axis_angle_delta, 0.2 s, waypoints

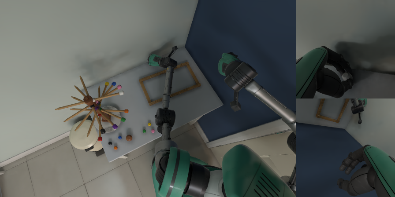R 514 83 499, 66 -63 -40, 29 71 -64, 16, tips 15 32 125, 24 62 125, 6 62 125, -10 40 66, -22 39 59. L 724 469 17, 26 9 -96, -16 -98 -14, 11, tips 16 -34 123, 24 -59 124, 6 -61 125, -10 -41 57, -21 -40 52. Base. Camera 86 304 1079, 32 11 -94, 30 -95 -1

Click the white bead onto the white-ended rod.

right position: 0.0 0.0 0.0; gripper: 1.6; thumb: 0.0 0.0 0.0; index: 0.0 0.0 0.0; middle: 0.0 -0.1 0.0; ring: 0.0 0.0 0.0; little: 0.1 -0.1 -0.1
left position: 0.0 0.0 1.8; rotation: -0.02 -0.06 1.00 0.5; gripper: 0.0; thumb: 0.1 -1.4 -0.5; index: -0.1 0.6 -0.2; middle: 0.0 0.8 -0.3; ring: -0.1 -0.3 -0.2; little: 0.0 -0.1 -0.1
base: 0.0 0.0 -0.1
